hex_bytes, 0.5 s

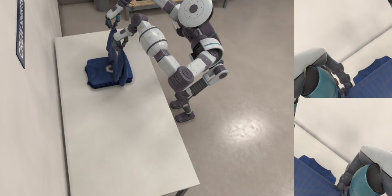R -171 1132 1408, 1 100 0, -93 1 -38, 0, tips 14 58 150, 29 64 154, 4 73 156. L -109 1134 1206, 0 100 0, 97 0 23, 0, tips 23 -54 151, 38 -66 154, 6 -69 153. Base. Camera 1509, 5 82 57, 100 -6 0

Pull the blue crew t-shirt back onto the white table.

86F7795C2800800800FFF8008008008008008008008008007A28905C1800800800FFF800800800800800800800800800800800800
